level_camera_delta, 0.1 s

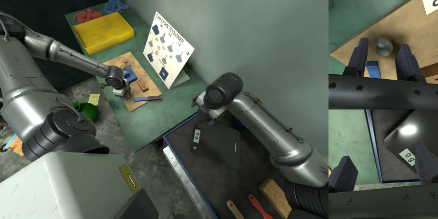R 170 438 179, 0 100 0, 63 0 -78, 94. L -242 595 362, 0 100 0, 19 0 98, 46. Base. Camera 638, 0 92 40, 100 0 0

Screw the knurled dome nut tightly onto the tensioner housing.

R500500500 L500512500500500500500 B500500500
